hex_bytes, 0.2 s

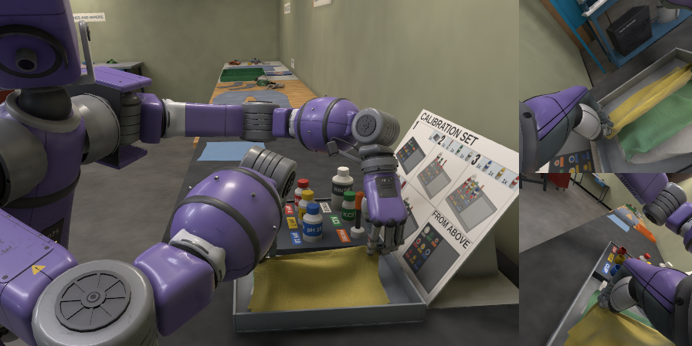R -16 395 617, 0 100 0, -4 0 100, 0, tips 13 42 124, 21 48 125, 6 52 126, -13 47 122. L 200 394 627, 0 99 11, -5 -11 99, 0, tips 13 -41 124, 21 -49 125, 3 -48 126, -12 -47 121. Base. Camera 480, -1 36 93, 100 3 0

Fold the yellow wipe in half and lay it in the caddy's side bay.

7FE87886C800800800FFF8008008008008008008008008008008008007FA86B8807CC7F47FCFFF800800800800800800800800800800800800800800800
